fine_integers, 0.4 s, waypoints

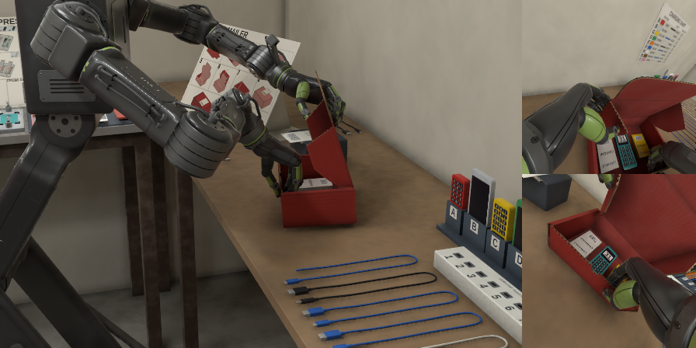R 424 -50 853, 0 1 -100, 98 22 0, 0, tips 16 43 122, 19 55 124, 5 53 124, -13 50 121, -28 53 109. L 522 90 975, 12 -81 -58, -99 -8 -10, 38, tips 15 -21 124, 23 -74 125, 5 -75 125, -12 -77 122, -28 -73 110. Base. Camera 357 -1595 1471, 2 94 -35, 100 -2 -1
42408,-4955,85293,-19659,-24471,-129,0,1592,4272,12204,1909,5509,12436,472,5255,12358,-1268,4977,12085,-2805,5272,10920,52239,9028,97539,17050,-16636,9862,3844,1484,-2069,12375,2256,-7353,12466,513,-7473,12507,-1222,-7657,12167,-2796,-7253,10979,0,0,0

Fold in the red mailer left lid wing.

42199,-4977,84468,-19628,-24417,91,0,2127,7706,10022,1983,3395,11417,499,4315,11896,-1220,4758,12000,-2797,5268,10921,51636,14980,102417,17179,-16789,9838,5588,1523,-1342,12461,2122,-8324,12576,368,-8180,12515,-1223,-7869,12144,-2775,-8139,10907,2,0,0
